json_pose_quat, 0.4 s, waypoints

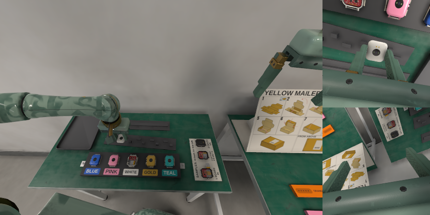R 410 -212 399, 0 0 -100, 0 100 0, 110. L 383 261 72, 1 0 -100, -18 98 0, 35. Base. Camera 147 18 584, 66 15 -74, 22 -98 0
{"right": {"position": [0.410, -0.212, 0.399], "rotation": [0.001, 0.000, -1.000, 0.000], "gripper": 0.110}, "left": {"position": [0.383, 0.261, 0.072], "rotation": [0.003, -0.090, 0.996, -0.001], "gripper": 0.035}, "base": [0.000, 0.000, 0.000]}

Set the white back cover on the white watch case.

{"left": {"position": [0.323, 0.198, 0.059], "rotation": [0.000, -0.090, 0.996, -0.003], "gripper": 0.030}}
